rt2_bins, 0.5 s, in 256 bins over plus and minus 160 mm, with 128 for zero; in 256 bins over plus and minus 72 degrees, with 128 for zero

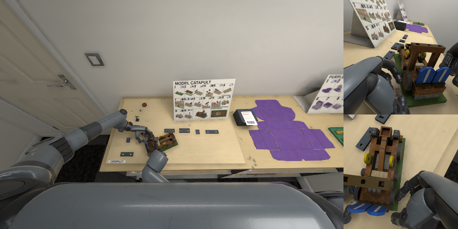R 307 118 63, 24 70 -67, 10 -70 -70, 13, tips 17 26 124, 25 67 126, 6 44 75, -13 40 67. L 411 170 34, -61 -36 -71, -51 86 0, 13, tips 18 -26 107, 26 -67 108, 6 -44 75, -13 -40 67. Base. Head 0 56. Camera 121 0 774, 56 0 -83, 0 -100 0

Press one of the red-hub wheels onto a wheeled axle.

0 135 131 128 128 128 128 220 128 128 128 128 128 127 128 128 128 128 128 128 119 121 125 128 128 128 220 128 128 128 128 128 128 128 128 128 128 128 128 128 128 128 128 128
